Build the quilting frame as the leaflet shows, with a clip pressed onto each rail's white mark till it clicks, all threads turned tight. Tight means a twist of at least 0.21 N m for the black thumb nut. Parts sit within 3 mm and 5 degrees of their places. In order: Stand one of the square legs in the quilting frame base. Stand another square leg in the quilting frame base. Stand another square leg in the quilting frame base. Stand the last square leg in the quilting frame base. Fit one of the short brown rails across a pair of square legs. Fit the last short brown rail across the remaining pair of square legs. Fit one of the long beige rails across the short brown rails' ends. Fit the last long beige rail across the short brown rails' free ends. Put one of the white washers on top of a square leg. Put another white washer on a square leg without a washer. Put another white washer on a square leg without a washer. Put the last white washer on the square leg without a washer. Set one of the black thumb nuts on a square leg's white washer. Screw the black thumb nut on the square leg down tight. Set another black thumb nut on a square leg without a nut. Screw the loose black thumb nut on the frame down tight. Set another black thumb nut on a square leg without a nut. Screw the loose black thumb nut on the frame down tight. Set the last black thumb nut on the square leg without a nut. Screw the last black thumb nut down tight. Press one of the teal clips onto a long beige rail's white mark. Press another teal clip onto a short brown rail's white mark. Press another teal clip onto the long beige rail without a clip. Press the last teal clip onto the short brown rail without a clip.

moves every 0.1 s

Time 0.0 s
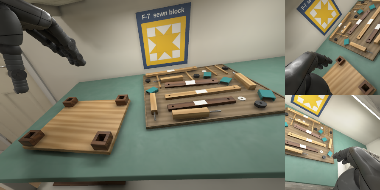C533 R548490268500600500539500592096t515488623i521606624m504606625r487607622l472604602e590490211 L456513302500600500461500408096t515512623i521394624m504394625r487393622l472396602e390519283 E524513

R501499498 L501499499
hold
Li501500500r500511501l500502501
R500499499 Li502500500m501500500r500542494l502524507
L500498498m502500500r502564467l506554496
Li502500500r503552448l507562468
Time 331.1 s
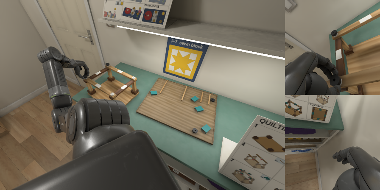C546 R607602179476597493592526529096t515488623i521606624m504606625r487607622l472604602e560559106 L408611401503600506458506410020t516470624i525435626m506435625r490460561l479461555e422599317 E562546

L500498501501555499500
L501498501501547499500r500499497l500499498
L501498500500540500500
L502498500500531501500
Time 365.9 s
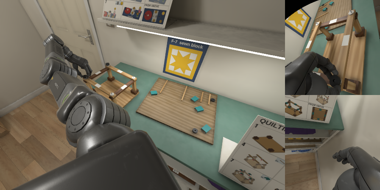C546 R607602178476597492592525529096t515488623i521606624m504606625r487607622l472604602e560559105 L408611401494600499400494496020t515471624i524435626m506436625r490458556l478459551e423565339 E562546

L501499500501479498500t500501500i500499500m500499500
L501499499501462496500
L500499498502451495500t500501500i500498500m500498500
L501499498502446497500t501502500i500498500m500498500
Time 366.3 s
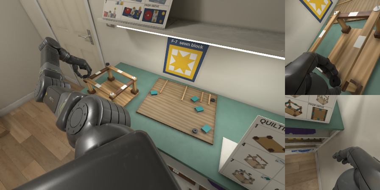C546 R607602178476597492592525529096t515488623i521606624m504606625r487607622l472604602e560559105 L408611402498600498408497462024t515473624i524434626m506434626r490458556l478459551e416577326 E562546

L501499499502443498500t501504500i500495500m500496500l500500501
L503499500501444499500r500502503l501502503
L503499500501444500500i499498500r500502506l500502505
L503499500500443500500t500501500r500501504l500501504
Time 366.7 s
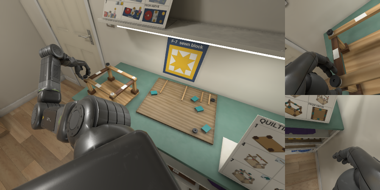C546 R607602179476597492592525529096t515488623i521606624m504606625r487607622l472604602e560559106 L408611402500600500471499404032t515476624i524429626m506429626r490459559l479460553e414592311 E562546

L502498500501443500500m500500499r500500503l500500502
L502498500501443500500r500500502l501500502
L502499500500444500500
L502499501500443500500r500500502
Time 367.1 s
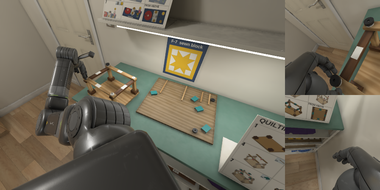C546 R607602179476597492592525529096t515488623i521606624m504606625r487607622l472604602e560559106 L408611401500600501538501408032t515477624i523429626m506430625r490459562l479461556e417597309 E562546

L501499502500443500500r500500502l500500502
L501499501499444500500r500500502e517494536
L501499500499459500500r500500502l500500502
L501498500499480501500r500500502
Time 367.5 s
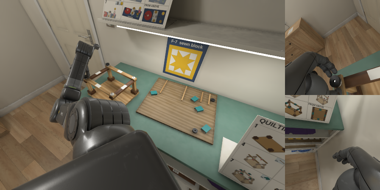C546 R607602178476597492592526529096t515488623i521606624m504606625r487607622l472604602e560559105 L408611402500600502594501465032t515477624i523430626m506429625r490459565l478461559e423596321 E562546

hold
hold
hold
Lt500496500i500505499m500503500
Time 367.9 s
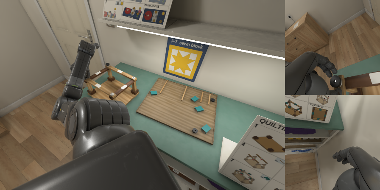C546 R607602178476597493592525529096t515488623i521606624m504606625r487607622l472604602e560559106 L408611402500600501595501469032t515477624i523430626m506429625r490459566l479461559e423596323 E562546

Lt500495500i500506499m500504500
Li500506500m500504500
Lt499496500i500504500m500504500
Lt500501500i500499500m500504500
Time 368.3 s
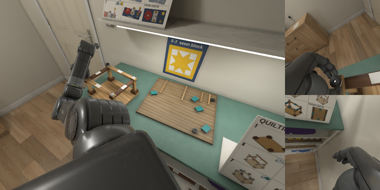C546 R607602178476597492592526529096t515488623i521606624m504606625r487607622l472604602e560559106 L408611402499600501595501469023t515473625i524435626m506434625r490459566l479461559e423595323 E562546

Li500498500m500504500
Lt500496499i500502500m500501500
Lt501481495i499510498m500506498r500500498l500500499
Lt502472491i498514496m500510496r500500497l501500497
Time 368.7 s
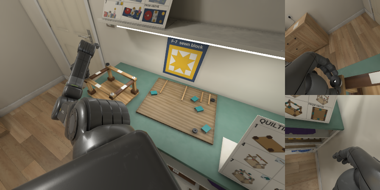C546 R607602178476597492592525529096t515488623i521606624m504606625r487607622l472604602e560559106 L408611402499600501595501469020t515471624i524436626m506435625r490459565l478461559e423595323 E562546

Lt502476492m499510495
L501500500500506500500t503474490i498514495m499512494r500500497
L501500500500523500500r500500497l501500498
L501500499500541499500t503473490i498514495m500512495l500500498e485505470
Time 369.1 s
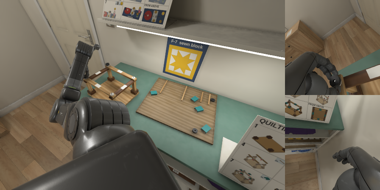C546 R607602178476597492592526529096t515488623i521606624m504606625r487607622l472604602e560559105 L408611402500600500587500450019t516470624i524436625m506436624r490460561l479461556e422596320 E562546

L500500498500549500500t503471488i498515494m500513494r500500497l500500498
L500500499500551500500t503468486i497518494m500515494l500500498
L501500500500552500500t503465484i497519493m500516493r500499497l500499498
L501500500500552499500l500499498
